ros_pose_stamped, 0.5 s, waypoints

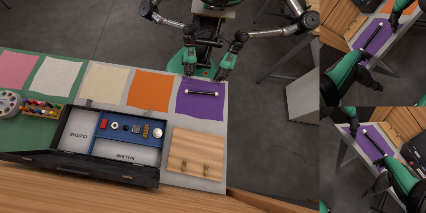R 428 -100 829, -1 -1 -100, 95 30 -1, 96, tips 15 -12 123, 21 104 125, 4 106 126, -12 106 122, -28 104 103. L 432 81 832, -1 1 -100, -96 29 1, 96, tips 15 12 123, 21 -106 124, 4 -106 125, -12 -106 121, -28 -103 103. Base. Camera 1038 -200 1687, -35 -4 -94, -16 99 1
right_pose: {position: {x: 0.4279, y: -0.0996, z: 0.8291}, orientation: {x: -0.590, y: -0.807, z: 0.004, w: 0.001}}
right_gripper: {position: 0.0960}
right_thumb: {thumb_x: 0.0151, thumb_y: -0.0116, thumb_z: 0.1229}
right_index: {index_x: 0.0212, index_y: 0.1035, index_z: 0.1250}
right_middle: {middle_x: 0.0039, middle_y: 0.1058, middle_z: 0.1256}
right_ring: {ring_x: -0.0124, ring_y: 0.1061, ring_z: 0.1218}
right_little: {little_x: -0.0278, little_y: 0.1036, little_z: 0.1026}
left_pose: {position: {x: 0.4325, y: 0.0811, z: 0.8318}, orientation: {x: 0.595, y: -0.804, z: -0.005, w: 0.001}}
left_gripper: {position: 0.0960}
left_thumb: {thumb_x: 0.0148, thumb_y: 0.0117, thumb_z: 0.1230}
left_index: {index_x: 0.0208, index_y: -0.1055, index_z: 0.1242}
left_middle: {middle_x: 0.0039, middle_y: -0.1056, middle_z: 0.1252}
left_ring: {ring_x: -0.0125, ring_y: -0.1060, ring_z: 0.1214}
left_little: {little_x: -0.0280, little_y: -0.1028, little_z: 0.1031}
base: {forward: 0.0000, left: 0.0000, turn_left: 0.000}

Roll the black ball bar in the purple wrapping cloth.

right_pose: {position: {x: 0.4305, y: -0.1045, z: 0.8181}, orientation: {x: -0.593, y: -0.793, z: -0.111, w: -0.085}}
right_gripper: {position: 0.0876}
right_thumb: {thumb_x: 0.0152, thumb_y: -0.0050, thumb_z: 0.1243}
right_index: {index_x: 0.0212, index_y: 0.0992, index_z: 0.1261}
right_middle: {middle_x: 0.0039, middle_y: 0.1000, middle_z: 0.1256}
right_ring: {ring_x: -0.0123, ring_y: 0.0990, ring_z: 0.1218}
right_little: {little_x: -0.0283, little_y: 0.0990, little_z: 0.1046}
left_pose: {position: {x: 0.4353, y: 0.0897, z: 0.8206}, orientation: {x: 0.593, y: -0.793, z: 0.107, w: -0.090}}
left_gripper: {position: 0.0881}
left_thumb: {thumb_x: 0.0149, thumb_y: 0.0056, thumb_z: 0.1238}
left_index: {index_x: 0.0206, index_y: -0.0990, index_z: 0.1252}
left_middle: {middle_x: 0.0040, middle_y: -0.0993, middle_z: 0.1251}
left_ring: {ring_x: -0.0124, ring_y: -0.0996, ring_z: 0.1213}
left_little: {little_x: -0.0280, little_y: -0.1004, little_z: 0.1038}
